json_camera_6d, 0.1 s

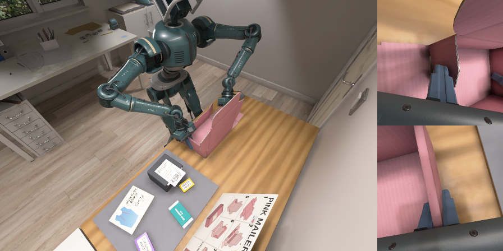R 17 108 931, 37 80 47, -66 58 -48, 9. L 212 -34 1016, -5 99 10, -75 2 -66, 0. Base. Camera 1621, -1 -65 -76
{"right": {"position": [0.017, 0.108, 0.931], "rotation": [0.658, 0.127, -0.743, -0.656, 0.582, -0.481], "gripper": 0.009}, "left": {"position": [0.212, -0.034, 1.016], "rotation": [0.661, 0.110, -0.742, -0.748, 0.025, -0.663], "gripper": 0.000}, "base": [0.000, 0.000, 0.000]}

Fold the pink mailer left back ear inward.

{"right": {"position": [0.017, 0.110, 0.934], "rotation": [0.651, 0.128, -0.748, -0.661, 0.579, -0.477], "gripper": 0.000}, "left": {"position": [0.201, -0.022, 1.004], "rotation": [0.655, 0.097, -0.749, -0.751, 0.185, -0.634], "gripper": 0.000}, "base": [0.000, 0.000, 0.000]}
